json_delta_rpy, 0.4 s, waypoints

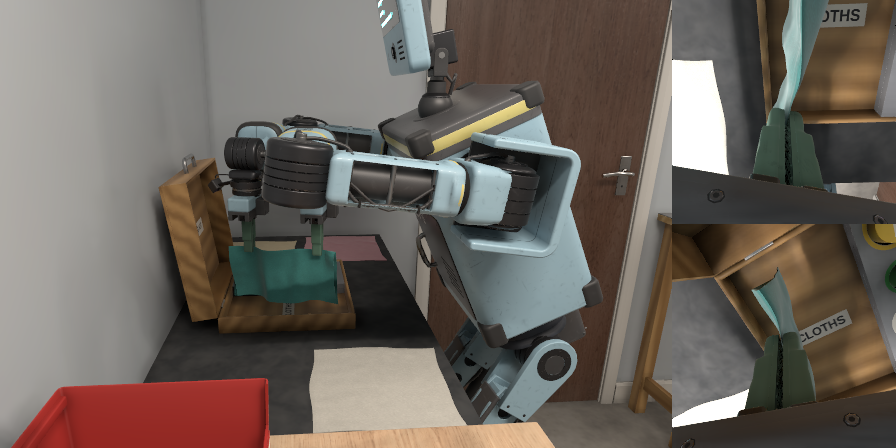R 496 -49 983, 0 0 -100, -26 -96 0, 2. L 344 -10 985, 0 0 -100, -26 -97 0, 2. Base. Camera 384 982 1332, -8 -96 -28, -100 8 0

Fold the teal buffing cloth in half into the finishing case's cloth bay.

{"right": {"position": {"x": -1.5, "y": -34.1, "z": -2.4}, "rotation": {"roll": -0.1, "pitch": 0.0, "yaw": 8.6}}, "left": {"position": {"x": -5.2, "y": -56.2, "z": -2.9}, "rotation": {"roll": -0.3, "pitch": 0.1, "yaw": 8.6}}, "base": {"forward": 0.0, "left": -0.1, "turn_left": 0.0}}
